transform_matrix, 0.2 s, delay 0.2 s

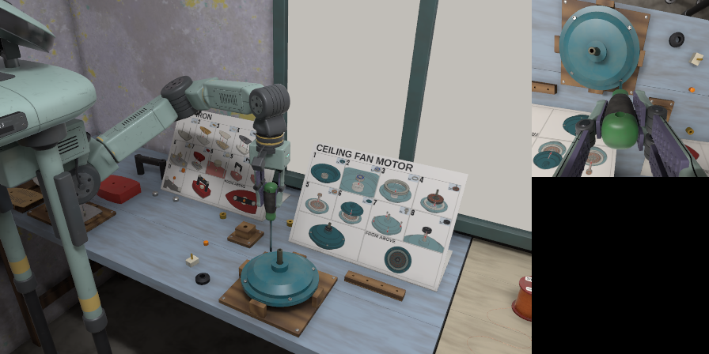R 435 -461 1005, 0 0 -100, -15 99 0, 31. Base. Camera -385 -944 1569, 76 46 -47, 51 -86 -2
matrix: -0.988 -0.153 0.001 0.435 -0.153 0.988 0.002 -0.461 -0.001 0.002 -1.000 1.005; gripper: 0.031
base: 0.000 0.000 0.000

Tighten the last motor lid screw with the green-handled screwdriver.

matrix: -0.421 -0.907 0.006 0.436 -0.907 0.421 -0.002 -0.460 -0.001 -0.006 -1.000 1.006; gripper: 0.022
